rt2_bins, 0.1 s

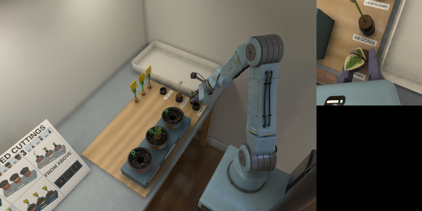R 446 -205 855, 60 31 -74, 47 -88 1, 29. Base. Camera 114 556 1797, 37 -50 -78, -83 -55 -4

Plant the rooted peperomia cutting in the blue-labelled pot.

0 128 128 132 128 128 129 164 128 128 128
